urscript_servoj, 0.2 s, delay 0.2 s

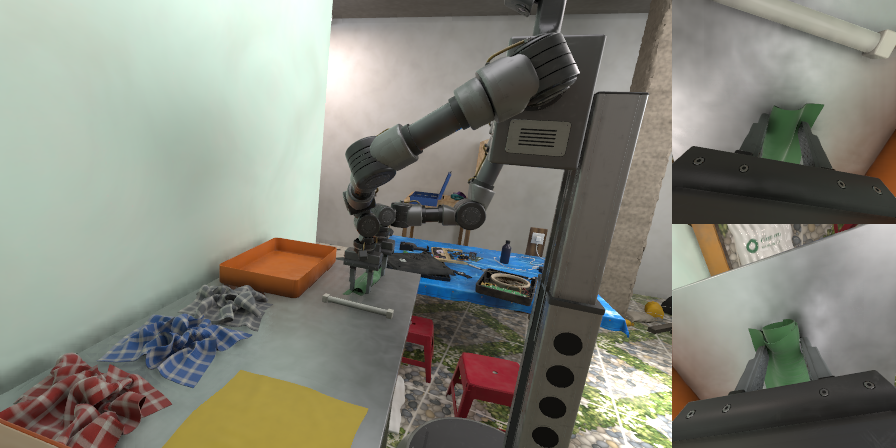R joints 10 -2 -12 80 -34 -90 -46, 445 -132 18, 0 0 -100, -100 -4 0, 45. L joints 58 4 -107 68 -60 -22 65, 442 53 19, 0 -1 -100, 100 4 0, 42. Torso joints 916. Base. Camera 143 1082 452, 35 -91 -21, -92 -38 8
servoj([0.1705, -0.0424, -0.2083, 1.4044, -0.5962, -1.5781, -0.8014]) # right
rq_move(150) # right
servoj([1.0196, 0.0665, -1.8591, 1.1862, -1.0530, -0.3869, 1.1334]) # left
rq_move(159) # left
set_torso([0.916])
set_base([0.000, 0.000, 0.0000])

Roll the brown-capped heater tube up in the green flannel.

servoj([0.1713, -0.0422, -0.2089, 1.4030, -0.5961, -1.5773, -0.8012]) # right
rq_move(164) # right
servoj([1.0191, 0.0661, -1.8588, 1.1854, -1.0529, -0.3869, 1.1331]) # left
rq_move(169) # left
set_base([0.000, 0.000, 0.0002])
